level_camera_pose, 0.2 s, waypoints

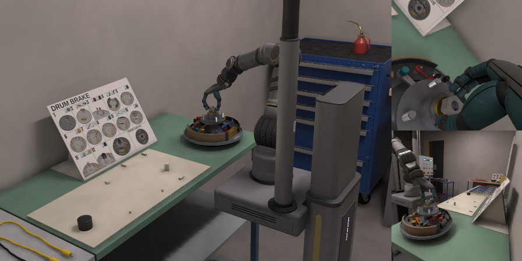R 48 684 1888, 2 100 -1, -87 2 50, 35, tips 13 16 105, 20 63 105, 5 63 105. Base. Camera 1689, -1 38 92, 100 3 0
R512671722502600499413502550035t500500500i500500500m500500500 B500500500

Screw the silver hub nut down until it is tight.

R512670723499600500401499485035t500499500
